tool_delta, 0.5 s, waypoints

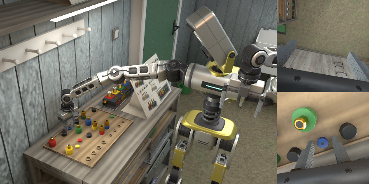R -335 1009 1276, 0 100 0, -59 0 -81, 38. L 392 546 836, 0 100 0, 90 0 -44, 110. Base. Camera 1857, 3 51 86, 100 -6 0

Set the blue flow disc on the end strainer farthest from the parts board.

R499500502500500500480 L500500500 B500500500
